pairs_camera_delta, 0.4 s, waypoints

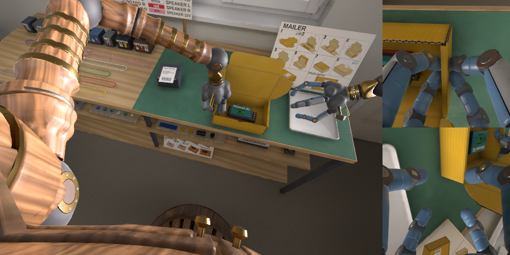R 479 -104 838, -75 16 65, -25 -97 -5, 79, tips 0 -50 179, 49 0 179, 0 49 179, -49 0 179. L 117 -95 888, 11 49 86, -86 48 -16, 13, tips 0 17 176, 17 0 176, 1 -16 176, -16 1 176. Base. Camera 1537, 0 -52 -86

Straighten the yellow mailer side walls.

R: position x=-45 y=-13 z=+8 rotation rx=-0.9 ry=+4.2 rz=-2.1 grip=-1 thumb thumb_x=+0 thumb_y=+0 thumb_z=-1 index index_x=+0 index_y=+0 index_z=+0 middle middle_x=+0 middle_y=+0 middle_z=+0 ring ring_x=+0 ring_y=+1 ring_z=+0 | L: position x=+0 y=-1 z=-2 rotation rx=+0.0 ry=+0.8 rz=+0.5 grip=-13 thumb thumb_x=+1 thumb_y=-12 thumb_z=-7 index index_x=-15 index_y=+10 index_z=-10 middle middle_x=-5 middle_y=+15 middle_z=-9 ring ring_x=+12 ring_y=-9 ring_z=-8 | base forward=+0 left=+0 turn_left=+0.0
